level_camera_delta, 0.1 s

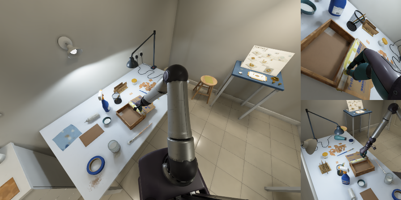R -94 768 540, 8 100 -5, -69 9 72, 0, tips 14 41 125, 16 52 126, 6 45 63, -10 43 56, -22 42 51. Base. Camera 849, 0 76 65, 100 0 0

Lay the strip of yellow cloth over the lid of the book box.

R497499501491500490500t502510497i502488496m500500500r500500500l500500500 B500500500
